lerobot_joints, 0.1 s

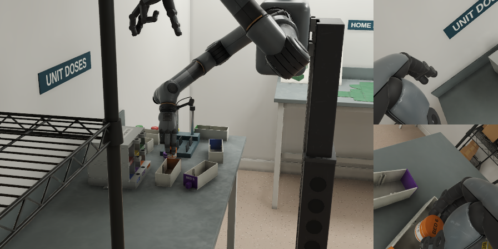R joints 51 21 -76 68 -88 45 121, 425 133 107, 0 0 -100, -17 99 0, 29, tips 18 23 124, 26 69 125, 6 68 124, -14 43 56. L joints -25 77 68 122 93 -98 16, 375 487 589, 0 0 -100, -100 0 0, 96, tips 17 13 122, 29 -106 123, 6 -107 125, -13 -40 67. Torso joints 884. Base. Camera 8 1807 771, 20 -93 -31, -98 -21 0
{"right_j1.pos": 50.9, "right_j2.pos": 20.5, "right_j3.pos": -75.8, "right_j4.pos": 68.0, "right_j5.pos": -87.9, "right_j6.pos": 44.8, "right_j7.pos": 120.6, "right_grip.pos": 30, "right_thumb_x.pos": 17.9, "right_thumb_y.pos": 23.4, "right_thumb_z.pos": 123.9, "right_index_x.pos": 25.6, "right_index_y.pos": 69.5, "right_index_z.pos": 124.6, "right_middle_x.pos": 5.6, "right_middle_y.pos": 67.6, "right_middle_z.pos": 124.2, "right_ring_x.pos": -13.6, "right_ring_y.pos": 43.3, "right_ring_z.pos": 56.1, "left_j1.pos": -24.7, "left_j2.pos": 76.5, "left_j3.pos": 68.3, "left_j4.pos": 122.2, "left_j5.pos": 93.4, "left_j6.pos": -97.7, "left_j7.pos": 15.8, "left_grip.pos": 100, "left_thumb_x.pos": 16.8, "left_thumb_y.pos": 13.0, "left_thumb_z.pos": 121.8, "left_index_x.pos": 29.1, "left_index_y.pos": -106.0, "left_index_z.pos": 123.5, "left_middle_x.pos": 5.6, "left_middle_y.pos": -106.9, "left_middle_z.pos": 124.6, "left_ring_x.pos": -13.1, "left_ring_y.pos": -40.1, "left_ring_z.pos": 66.7, "t1.pos": 883.8, "forward.pos": 0.0, "left.pos": 0.0, "turn_left.pos": 0.0}

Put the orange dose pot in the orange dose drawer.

{"right_j1.pos": 51.6, "right_j2.pos": 21.3, "right_j3.pos": -77.3, "right_j4.pos": 70.2, "right_j5.pos": -93.0, "right_j6.pos": 39.8, "right_j7.pos": 132.8, "right_grip.pos": 15, "right_thumb_x.pos": 18.8, "right_thumb_y.pos": 35.1, "right_thumb_z.pos": 121.6, "right_index_x.pos": 24.6, "right_index_y.pos": 62.5, "right_index_z.pos": 123.2, "right_middle_x.pos": 5.6, "right_middle_y.pos": 64.9, "right_middle_z.pos": 123.3, "right_ring_x.pos": -13.4, "right_ring_y.pos": 42.7, "right_ring_z.pos": 56.5, "left_j1.pos": -24.7, "left_j2.pos": 76.5, "left_j3.pos": 68.3, "left_j4.pos": 122.2, "left_j5.pos": 93.4, "left_j6.pos": -97.7, "left_j7.pos": 15.9, "left_grip.pos": 100, "left_thumb_x.pos": 16.9, "left_thumb_y.pos": 12.7, "left_thumb_z.pos": 121.9, "left_index_x.pos": 29.1, "left_index_y.pos": -106.0, "left_index_z.pos": 123.5, "left_middle_x.pos": 5.6, "left_middle_y.pos": -106.9, "left_middle_z.pos": 124.6, "left_ring_x.pos": -12.9, "left_ring_y.pos": -40.2, "left_ring_z.pos": 66.6, "t1.pos": 883.8, "forward.pos": 0.0, "left.pos": 0.0, "turn_left.pos": 0.0}
